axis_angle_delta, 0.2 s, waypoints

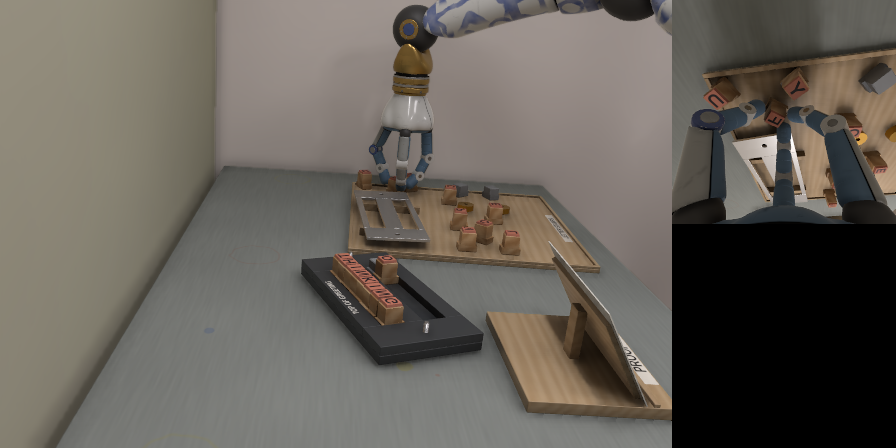R 559 -370 34, 0 1 -100, -78 63 1, 24, tips 0 -33 146, 12 6 147, -11 6 147. Base. Camera 694 803 347, -2 -95 -32, -100 0 6

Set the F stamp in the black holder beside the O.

position: 0.0 0.0 0.0; rotation: 0.06 -0.09 -0.99 0.1; gripper: 1.5; thumb: 0.0 0.6 0.0; index: -0.4 -0.2 0.0; middle: 0.3 -0.2 0.0
base: 0.0 0.0 0.0
